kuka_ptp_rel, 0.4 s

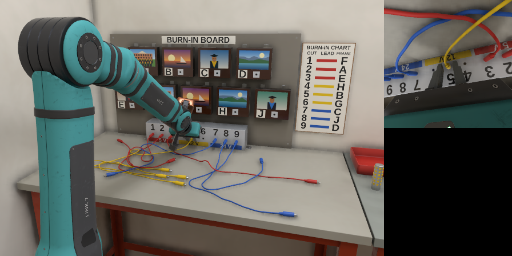R joints -4 1 120 25 7 -27, 785 66 842, 78 11 -62, -14 99 0, 24. Camera -325 -465 1277, 86 41 -30, 43 -90 -1

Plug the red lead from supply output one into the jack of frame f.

PTP_REL {A1 -0.74, A2 -3.53, A3 0.08, A4 -21.61, A5 3.68, A6 23.62}
